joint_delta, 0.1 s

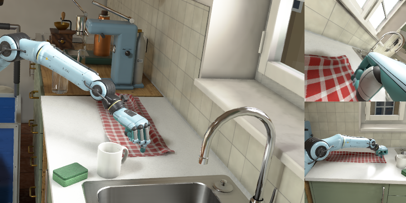R joints -47 39 3 63 -10 21 12, 908 713 17, 22 20 -95, 71 64 30, 0, tips 25 53 95, 20 57 148, 7 52 88, -12 48 78, -27 46 71. Camera 2249 284 711, -89 30 -34, 28 95 11

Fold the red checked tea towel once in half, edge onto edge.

R500500500500499500501500t500500500i500500500m500500500r500500500l501501500
